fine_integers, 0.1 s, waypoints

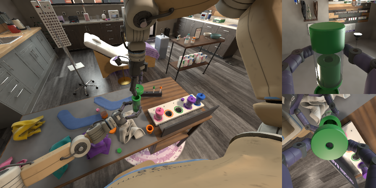R 395 -140 1209, 1 1 -100, 77 -63 0, 52, tips 0 -34 145, 0 34 146. L 403 -131 1077, 35 -94 0, 94 35 -1, 42, tips 0 29 145, 0 -30 146. Base. Head -22 46. Camera 89 -34 1508, 64 -26 -72, -38 -93 0
39503,-13987,120918,-28318,-13423,-203,5183,0,-3400,14549,0,3443,14610,40254,-13065,107668,9371,13588,-9540,4221,0,2861,14540,0,-3020,14609,0,0,0,-3851,8011

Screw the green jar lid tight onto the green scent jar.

39605,-13881,120896,-28336,-13434,-174,3762,0,-1232,13958,0,253,13619,40354,-12978,107659,9368,13559,-9544,2755,0,-1,13453,0,1250,12676,0,0,0,-3761,8023
